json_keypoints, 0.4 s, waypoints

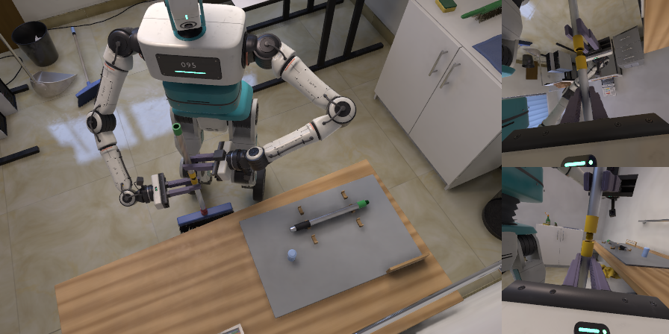R 362 8 51, -34 94 0, 94 34 0, 21. L 365 -1 203, -3 -94 -34, 100 -3 0, 20. Base. Camera 985 326 1309, -49 -8 -87, -12 99 -3
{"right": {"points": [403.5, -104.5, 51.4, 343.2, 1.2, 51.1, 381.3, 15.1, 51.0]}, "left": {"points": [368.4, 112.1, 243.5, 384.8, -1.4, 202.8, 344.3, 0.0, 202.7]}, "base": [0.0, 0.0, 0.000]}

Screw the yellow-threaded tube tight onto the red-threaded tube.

{"right": {"points": [403.7, -104.2, 51.8, 353.1, 5.1, 51.5, 371.9, 11.9, 51.5]}, "left": {"points": [368.2, 111.9, 238.2, 374.7, -1.0, 196.8, 354.4, -0.3, 196.7]}, "base": [0.1, 0.2, 0.000]}
